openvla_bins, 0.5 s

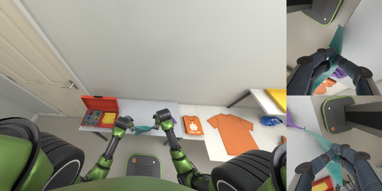R 98 256 776, -17 78 60, -16 58 -80, 0, tips 0 -4 146, 12 3 147, -12 3 147. L -79 275 815, 32 63 71, -31 -63 71, 0, tips 0 4 146, 12 -5 148, -12 -3 147. Base. Camera 1036, 0 -59 -81

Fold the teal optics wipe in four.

133 154 115 117 131 131 0 128 128 128 128 128 128 128 128 128 130 141 102 103 134 163 0 128 128 128 128 128 128 128 128 128 128 128 128
